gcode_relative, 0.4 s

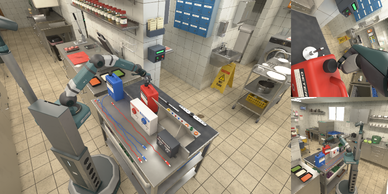R 633 -414 275, -7 -29 -96, 97 -25 1, 0, tips 8 52 119, 17 51 124, 7 44 71. Base. Camera -550 -802 1138, 73 26 -64, 34 -94 1

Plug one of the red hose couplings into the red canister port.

G91 G1 X5.5 Y-8.3 Z5.9
M100 (thumb) -0.8 -3.6 3.3
M100 (index) -1.4 3.0 3.4
M100 (middle) 0.0 0.5 -1.9
